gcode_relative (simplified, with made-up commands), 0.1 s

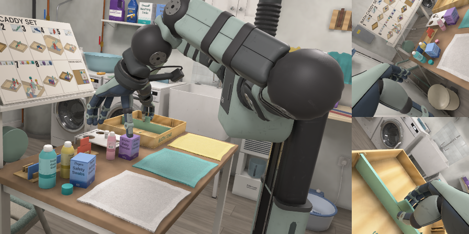R 393 -588 68, 0 -4 -100, -30 -95 4, 22, tips 13 22 104, 18 56 105, 3 56 105, -10 57 102. L 409 276 285, 0 0 -100, -76 64 0, 81, tips 13 10 103, 18 -89 104, 3 -89 105, -11 -90 102. Base. Camera 309 889 480, -4 -97 -25, -99 1 12

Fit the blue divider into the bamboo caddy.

T1 G91 G1 X-0.1 Y0.1 Z4.6 A0.0 B0.0 C0.0 S22.3
